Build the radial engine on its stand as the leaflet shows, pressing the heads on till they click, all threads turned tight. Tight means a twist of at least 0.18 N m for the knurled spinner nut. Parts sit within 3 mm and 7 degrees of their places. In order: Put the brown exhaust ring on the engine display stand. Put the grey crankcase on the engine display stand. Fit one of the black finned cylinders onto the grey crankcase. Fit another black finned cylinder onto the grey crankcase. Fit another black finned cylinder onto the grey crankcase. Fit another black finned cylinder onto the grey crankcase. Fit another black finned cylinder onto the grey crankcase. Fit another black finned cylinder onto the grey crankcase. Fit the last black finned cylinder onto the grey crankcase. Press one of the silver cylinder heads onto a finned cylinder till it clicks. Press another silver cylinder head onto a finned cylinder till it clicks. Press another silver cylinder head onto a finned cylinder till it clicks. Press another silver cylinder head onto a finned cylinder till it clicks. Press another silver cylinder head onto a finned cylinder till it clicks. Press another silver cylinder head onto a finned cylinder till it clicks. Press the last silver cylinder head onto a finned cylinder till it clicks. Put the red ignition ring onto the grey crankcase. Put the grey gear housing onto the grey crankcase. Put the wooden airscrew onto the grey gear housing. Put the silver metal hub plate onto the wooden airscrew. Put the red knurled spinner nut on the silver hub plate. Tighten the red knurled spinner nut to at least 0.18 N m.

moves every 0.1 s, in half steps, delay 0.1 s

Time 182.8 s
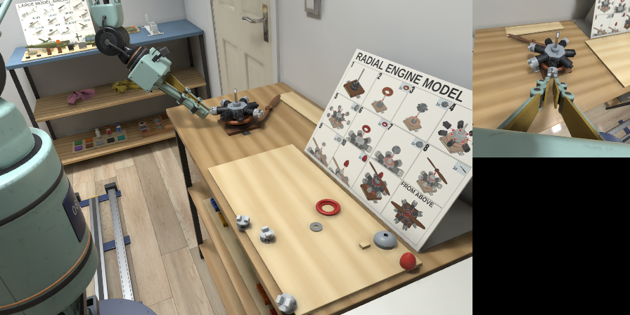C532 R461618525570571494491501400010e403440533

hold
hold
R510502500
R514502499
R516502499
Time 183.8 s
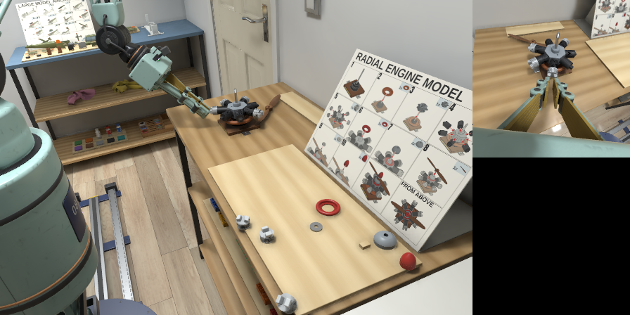C532 R462618525569572494491501400010e404439532

R504502499
R504502501
hold
hold
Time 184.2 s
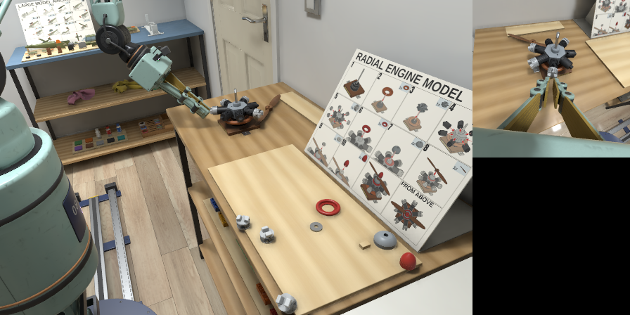C532 R462618525569572494491501400010e404439532

R489484496500496500526
R475468486501494504500
R483464452501494516500
R508476425501496526500
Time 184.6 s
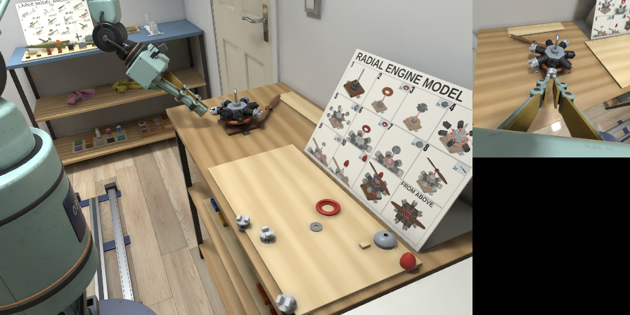C532 R458614523568573497494501400019e403432527

R522488421502500534500
R519496437503500536500
R519498448503500536500
R519500450505500536500
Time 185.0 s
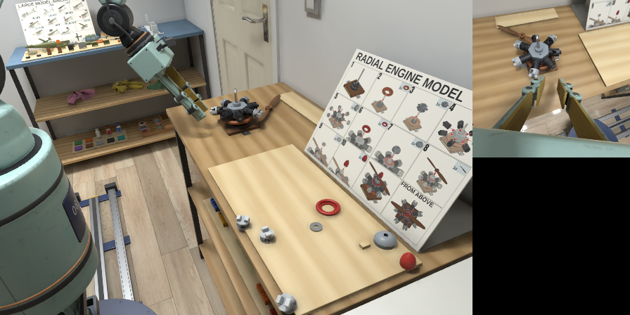C532 R462612509550587499496502400036e422419507

R517498450504500534500
R519500452504500534500
R519500450502500534500
R521500447502498532500
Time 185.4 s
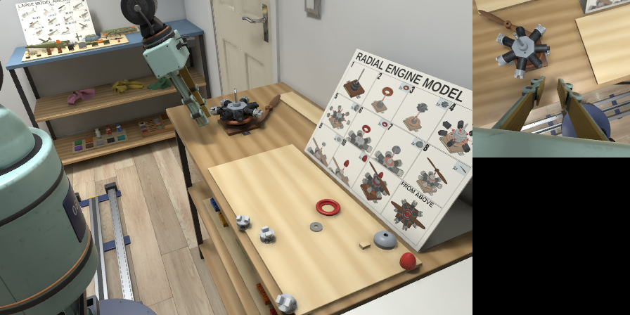C532 R466611499528596502495503400036e438412488

R521500447502496532500
R523500447502494532500
R523500447504492532500
R523502447504490532500
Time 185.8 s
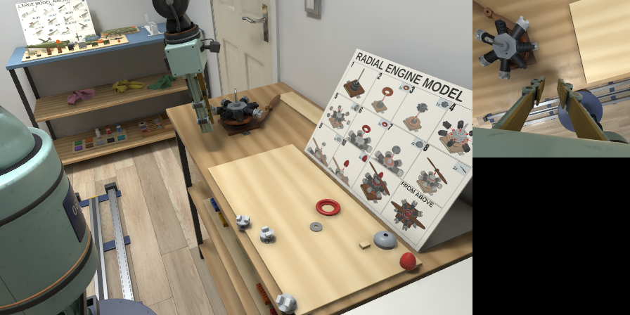C532 R469611489508600504498504400036e449410474

R522504443504488534500
R523502441505486536500
R525502438501480540500
R528502432496470543500
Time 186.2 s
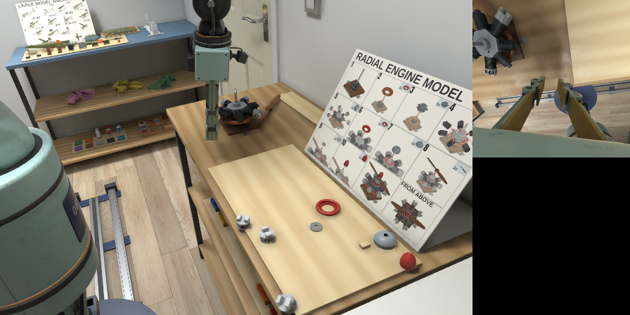C532 R475611475480598507507509401036e470415455

R529504427490464543500
R528504430485460539500
R526504434480458534500
R527504438475456529500
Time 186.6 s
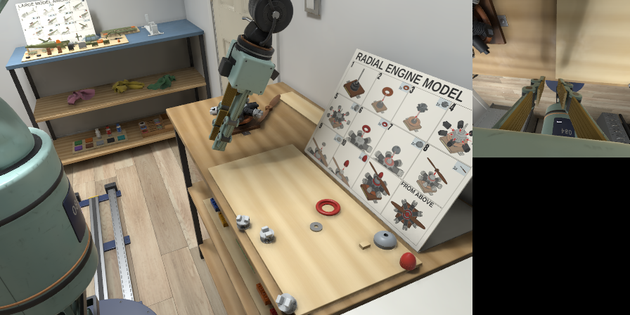C532 R480611462454589496527509404036e482425451

R525504440470452526500
R524506443468452522500
R524506445467450520500
R522504445467450518500
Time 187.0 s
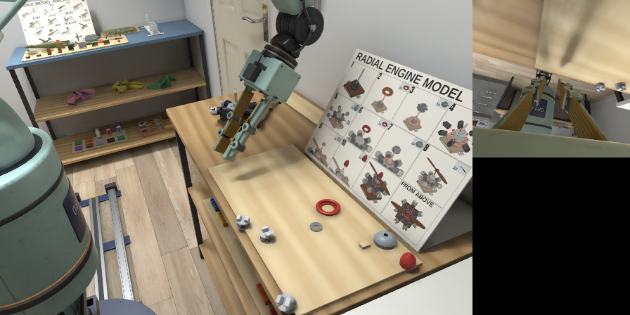C532 R486611447443573461557501418036e493443462

R523506447464450517500
R522506445464448515500
R524506445466448514500
R524506443466448514500
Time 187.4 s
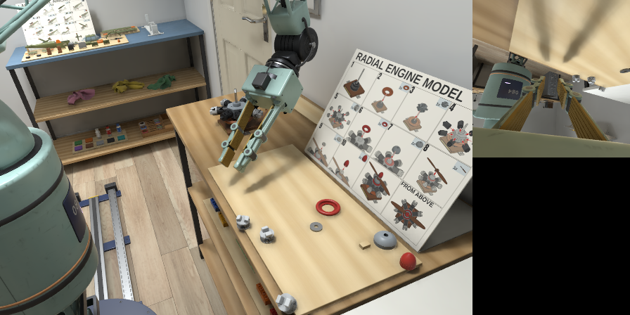C532 R492612434453553429582495443036e496458476

R524512434468452516500
R524518422469458518500
R516526424476472515500
R503534438487486508500
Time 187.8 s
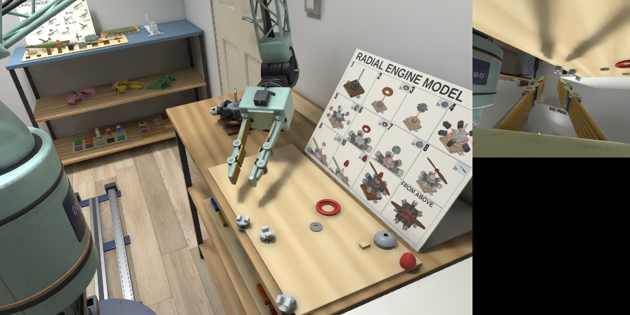C532 R497614419471531410595498469036e501474482

R497528462497496505500
hold
R498504500
hold
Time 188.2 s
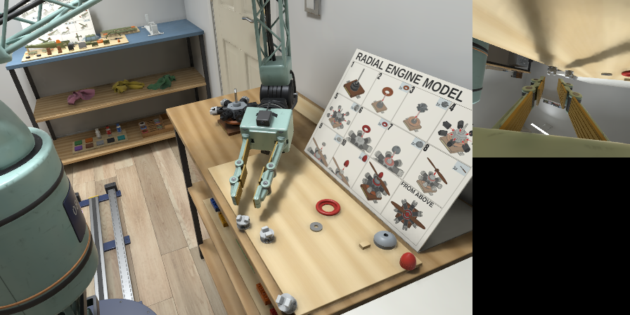C532 R497618412472527408596501471036e504479481

hold
hold
R496512491
R492524479
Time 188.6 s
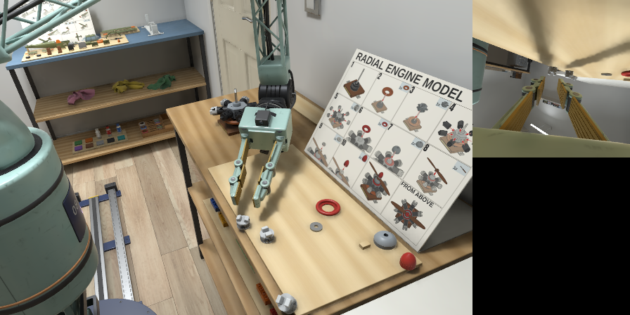C532 R497619412473528408596500472036e504479481

R491530471
R491526471
R494520477
R495516485
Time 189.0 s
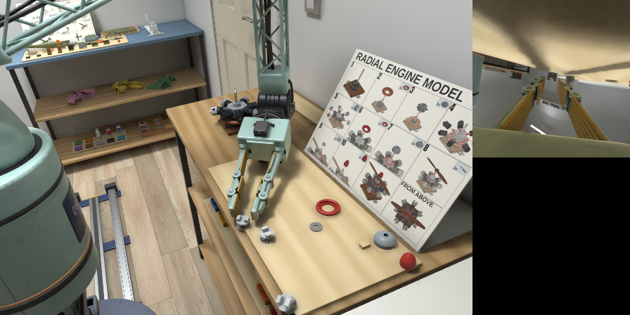C532 R495624406473527408596500472036e508484478

R499508492
hold
R500500500
hold
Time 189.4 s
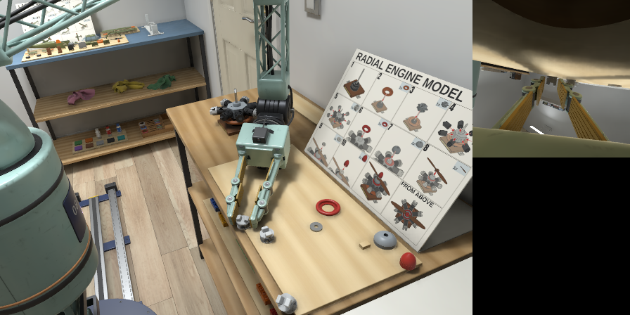C532 R494626404473528408596500472036e508485478

R500500500500498500490
hold
hold
hold
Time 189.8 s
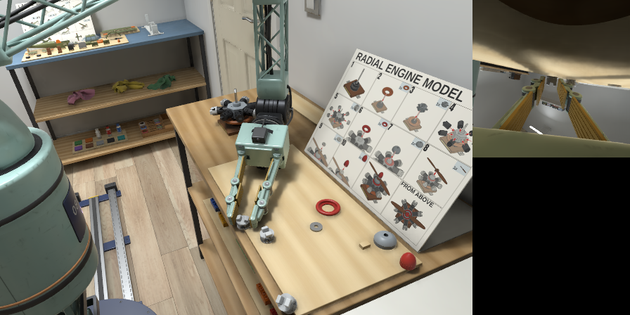C532 R494626404474528408596500473032e508485478

hold
hold
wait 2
R500476502500500498500
R498454511501502496500
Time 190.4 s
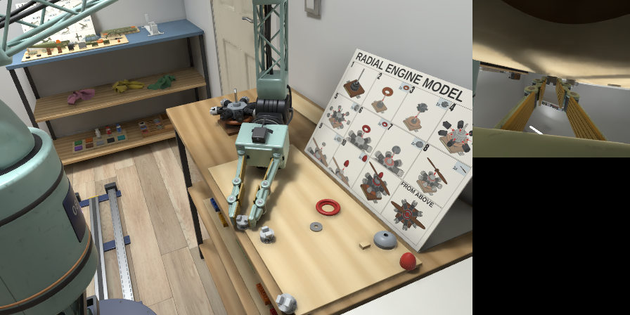C532 R494624404474528408596500473028e508483478

R489448541513502492500
R481458573522504488500
R475472592534512484500
R475488594543520480500
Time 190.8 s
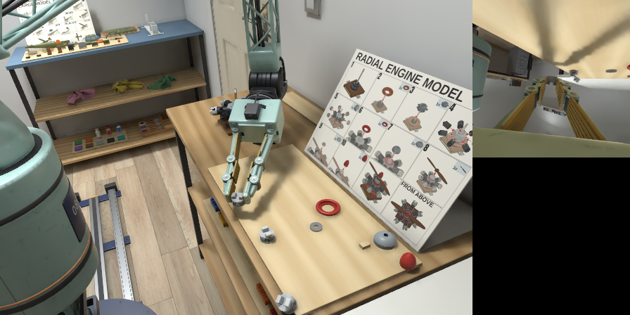C532 R491615418475543413595495470028e496463481

R477496594547526479500
R476496598549526481500
R476500600551526480500
R474500599551526478500
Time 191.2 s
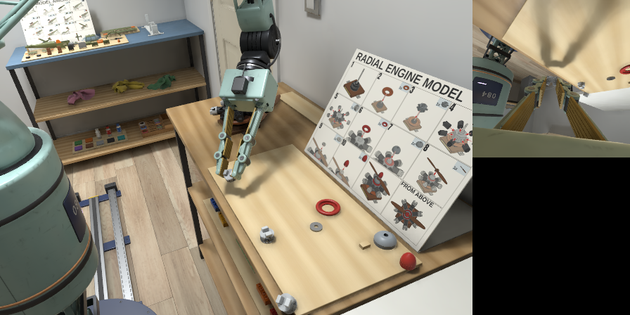C532 R485615438472572437588493454028e483440475

R476502598551524478500
R476502600552522476500
R476502600552522474500
R476500600550520474500
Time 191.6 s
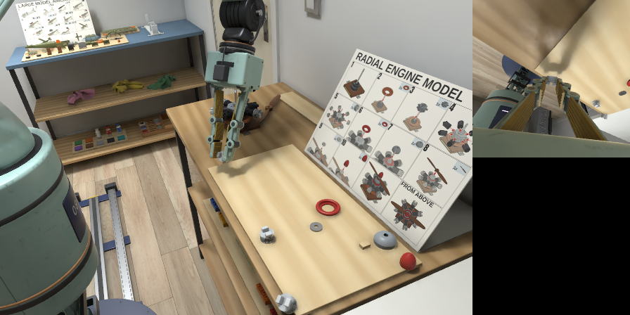C532 R480615459481593468580495440028e470423469

R480502599547518471500
R480502597547514467500
R477502594545512467500
R478500592543508470500
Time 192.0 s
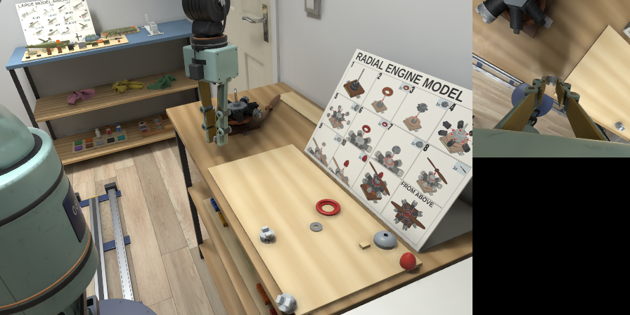C532 R475615480502600499574498432028e459414470

R477504592537506471500
R466512592528502476500
R483508581520496486500
R494508556511494494500
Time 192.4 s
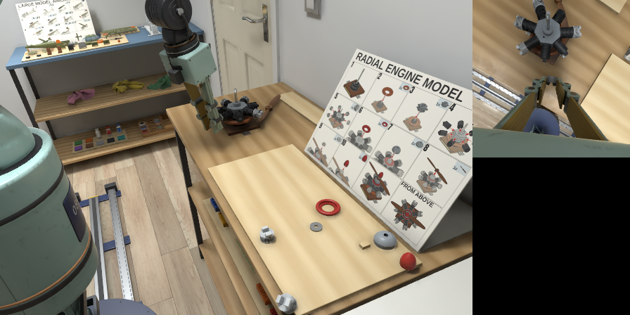C532 R471615498519597517572498431028e452416481

R502508530
R500504510504498501500
R500500500
hold
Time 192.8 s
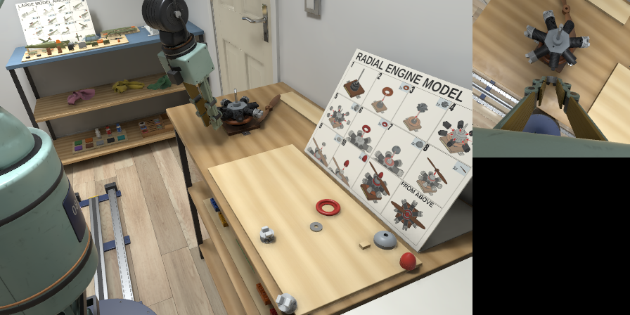C532 R471616502520596520573499432028e451417483

hold
R505502503504500499500
R508504509506502497500
R508502513
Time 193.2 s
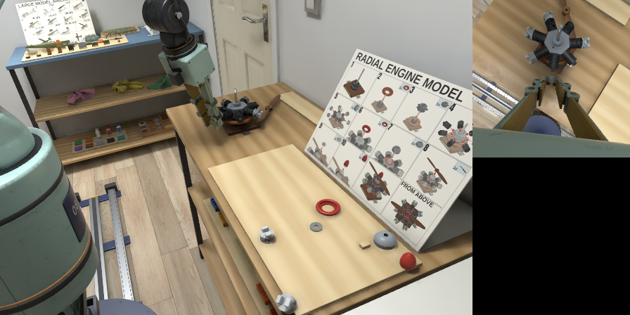C532 R472617503520595522573500432028e453418483

R508500513
R508500509
R507502507
R507500507
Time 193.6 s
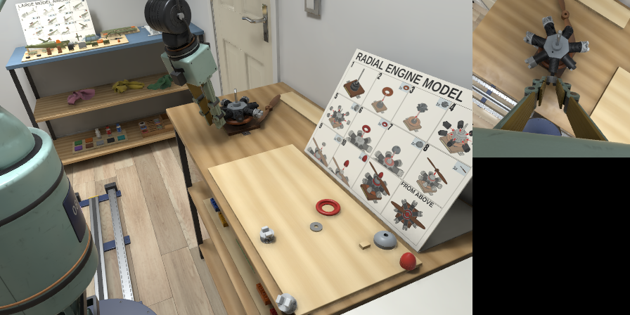C532 R473617505521595522573500432028e453419484

R507500507
hold
hold
hold
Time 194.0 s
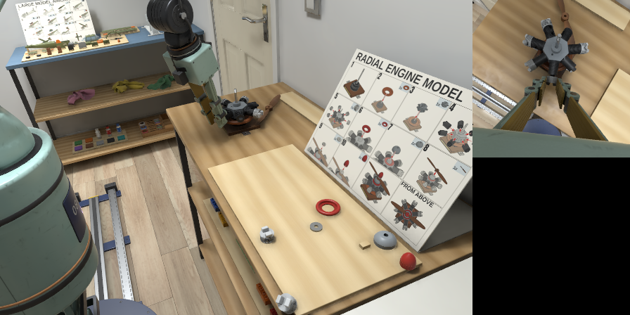C532 R474617506521595522573500432028e453419484

hold
R502498502498498500500
R507496503496498503500
R507496503496498503500
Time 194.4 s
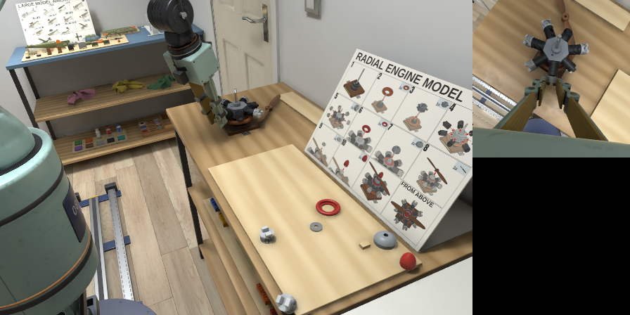C532 R475617506520596521574500432028e453418483

R507498505
hold
hold
R503500504500500500508
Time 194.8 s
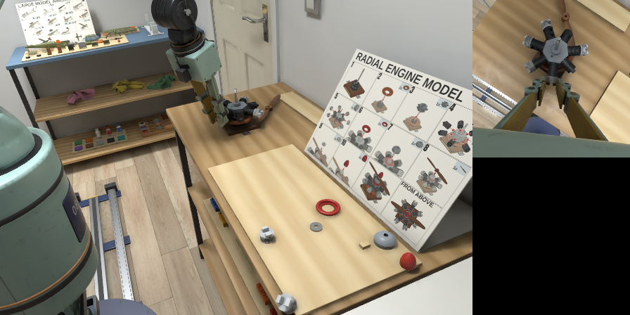C532 R475616506519596520574500433028e453418483

hold
hold
hold
R497500496
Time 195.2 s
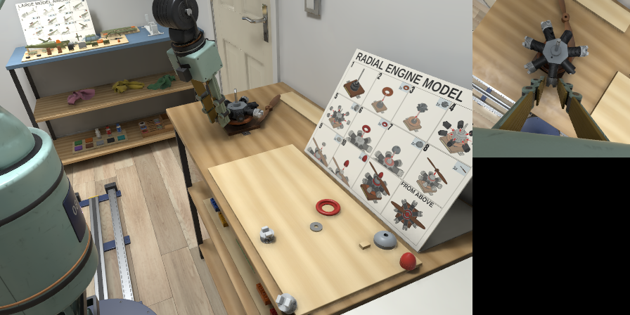C532 R476616507519596520574500433036e452418483

R490498490
R482498481
R477498476500498500500
R479498477
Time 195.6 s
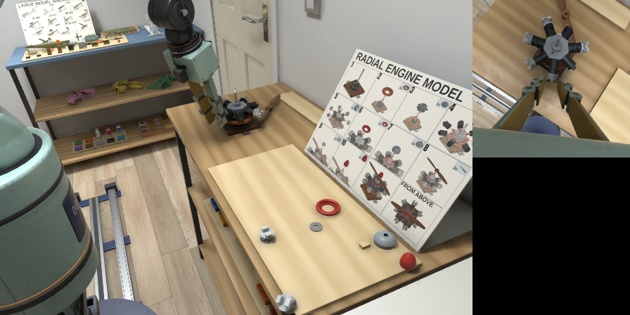C532 R472616504519596521574500433036e452417482

R487498486500498500500
hold
hold
hold
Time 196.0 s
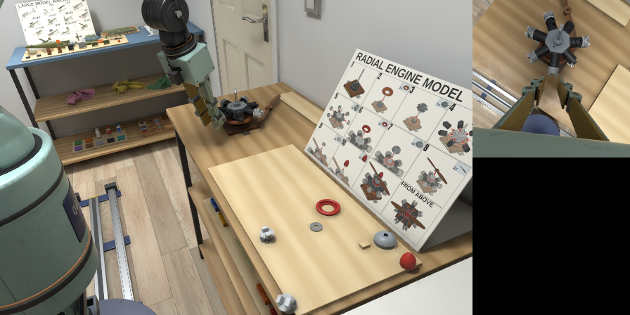C532 R471616502519596521575500434036e452417482

R500500500500500500474
hold
hold
hold
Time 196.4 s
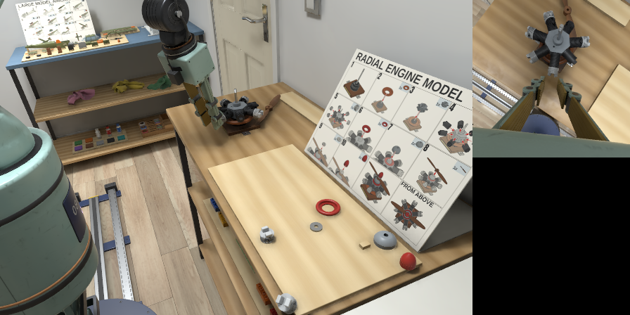C532 R471616502519596521575500434022e452417482

hold
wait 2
R502500502
R503502504
R505502505
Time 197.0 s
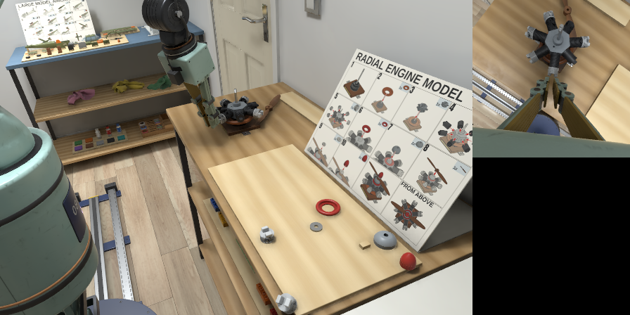C532 R471616502519596521575500434010e452417482

R505498505
R507496505
R507496505
R507498505
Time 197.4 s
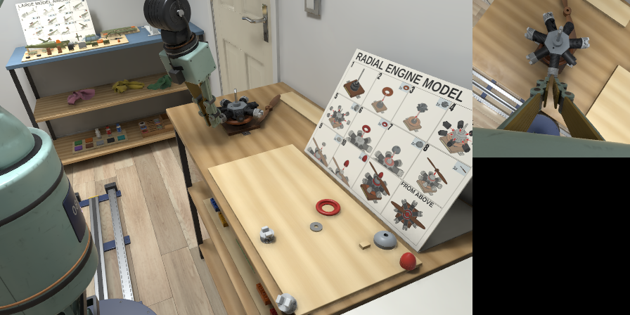C532 R471616502518596521575500434010e452416481

hold
R505500505
hold
hold
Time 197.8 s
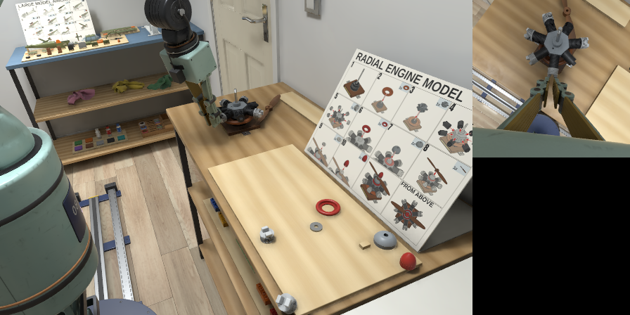C532 R472615502518596520575500434010e452416481

R505500507
R507498507
R508498509
hold
R508500509
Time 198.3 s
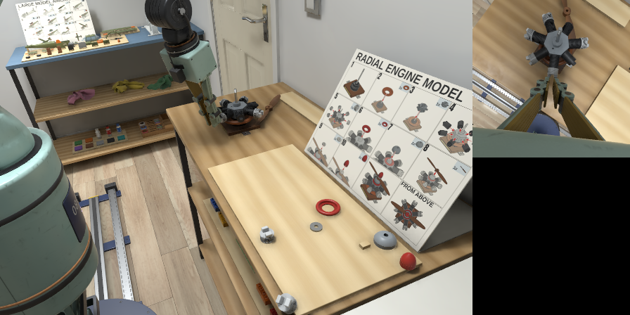C532 R472615502518596520575500434010e452416481

hold
hold
R510500508
R510500510
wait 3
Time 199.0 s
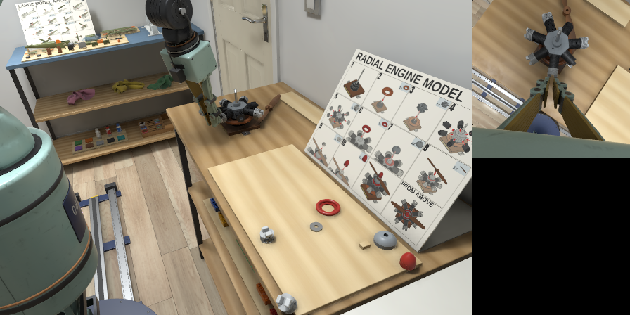C532 R472615502518596520575500434010e452416481

R510498512
hold
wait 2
R512500512
R512502512
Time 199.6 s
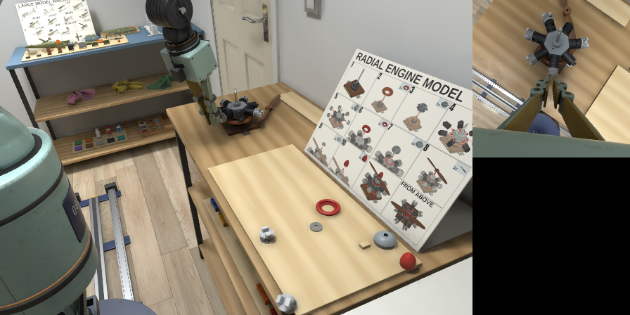C532 R472615502518596520575500434010e452416481

hold
hold
R510500512
hold
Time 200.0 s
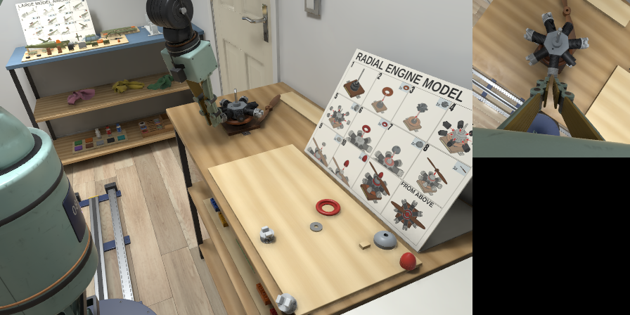C532 R472615503518596520575500434010e452416481

hold
R507500507502500500500
R502500502500500500500
hold
R500502502
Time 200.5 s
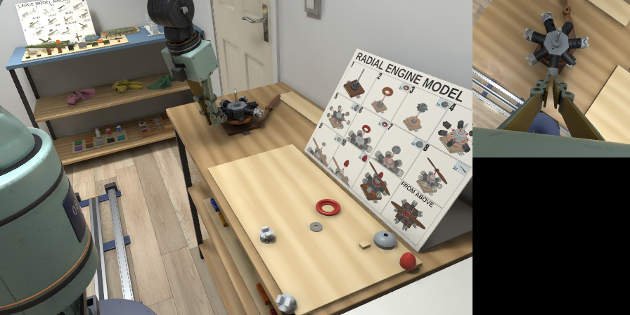C532 R472615502517597519575500434010e452416481

hold
hold
R495486487500502500526
R494474467500504500500
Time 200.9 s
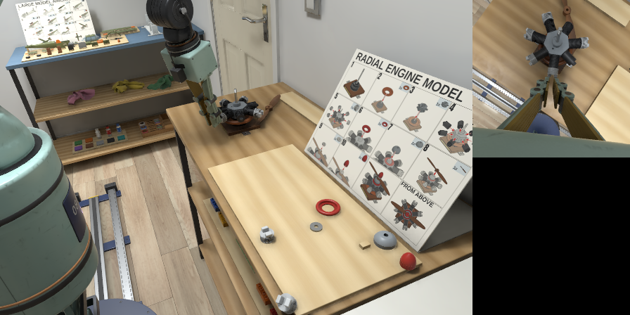C532 R472614502517597519575500433010e451415480

R504474436497508505500
R525486416490512510500
R541494405481514518500
R545492402475512521500
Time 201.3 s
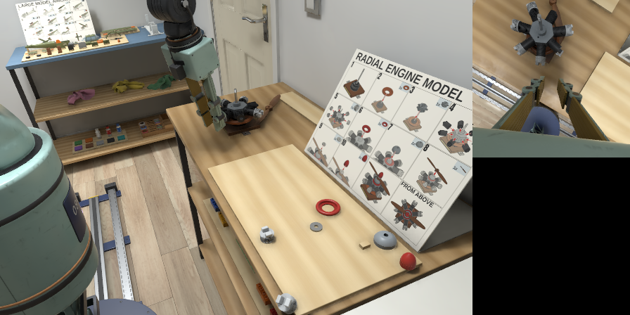C532 R475611486512598512569500428036e455410467

R547494402474512523500
R545494404474512525500
R551490405477514529500
R549494401475512527500
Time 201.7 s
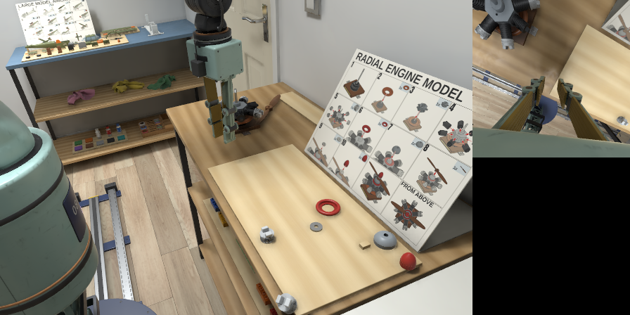C532 R483610468497600498564500423036e461410458

R547496402475512527500
R547496402473512528500
R548498399473510529500
R547500402475510529500
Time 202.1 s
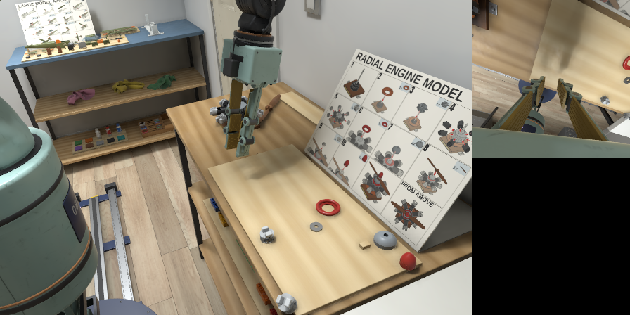C532 R494608445472594483556502417036e478419444

R546500400475510529500
R546500400475510529500
R546502400477510529500
R544502400477510531500
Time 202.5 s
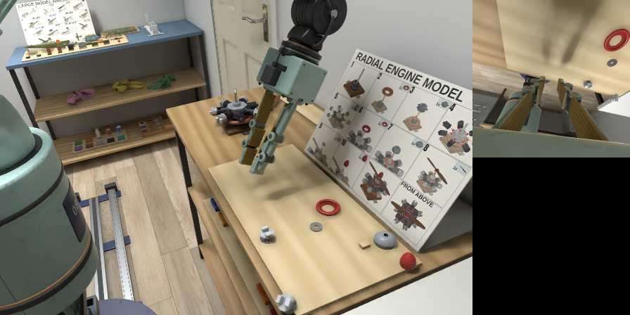C532 R504608424451583474548501413036e494432434

R544504400478508533500
R542508400480508532500
R535512402482510526500
R527520405485512519500
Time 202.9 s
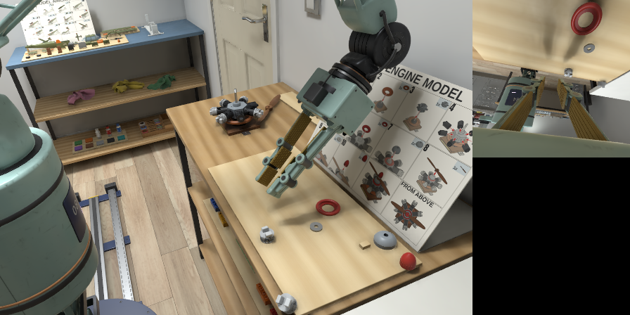C532 R512609403432567471540501409036e510451421

R509532431492508512500
R492542459495504505500
R486530482
hold
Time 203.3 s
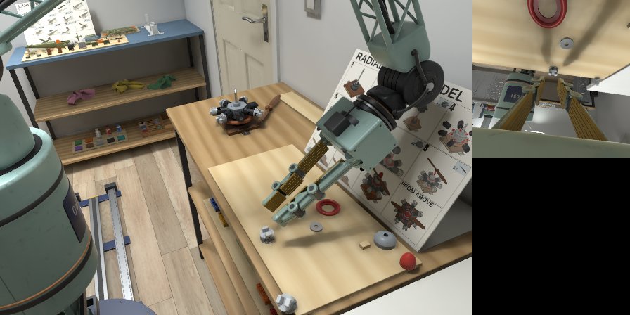C532 R512616393426561473535500406036e516461413

hold
R500500502500498500500
hold
R500500500
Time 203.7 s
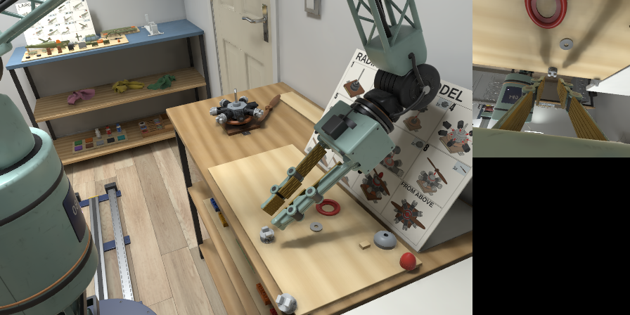C532 R512616393426561471536500407036e516461414

R500500498
R493512497
R487526494
R480534492
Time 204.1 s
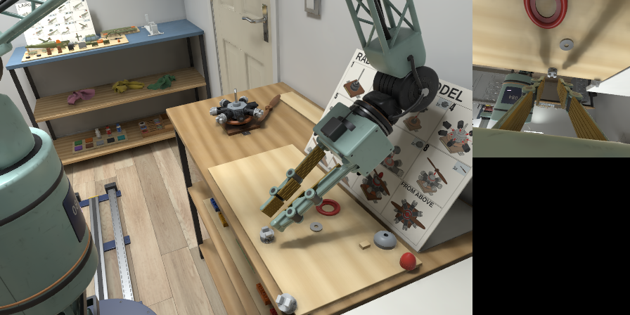C532 R511618393426561471536500407036e517463414

R480534492
R482526493
R489520496
R493510497
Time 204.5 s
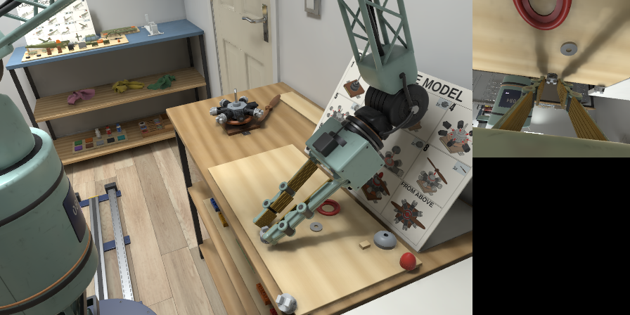C532 R507624391426561471536500407036e519466413

hold
hold
hold
R500500500500500500490
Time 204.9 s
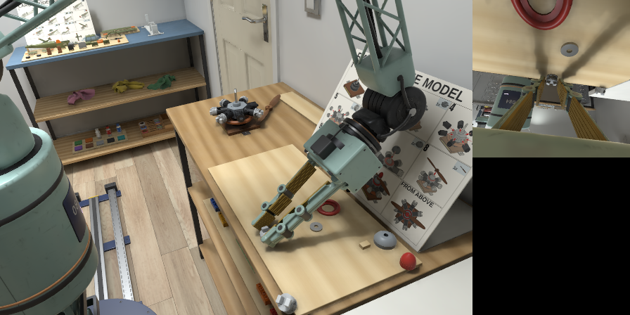C532 R507625391426561471536500407036e519466413

hold
hold
hold
hold
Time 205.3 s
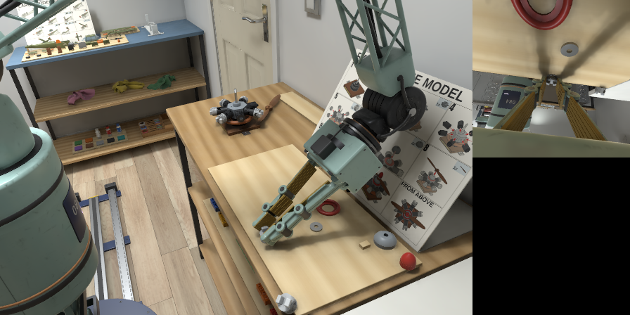C532 R507625391426561471536500407028e519466413

hold
R500476502500498498500
R500454508499494496500
R496446531500480488500
R496460556501464482500
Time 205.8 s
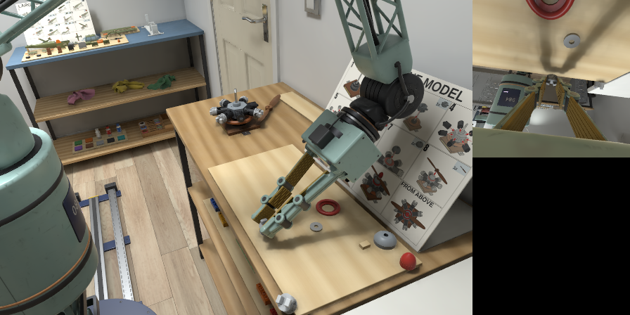C532 R507617393431564467542499409028e514457417

R494472566502454477500
R495484560505452475500
R495492558509452474500
R495492560516454475500
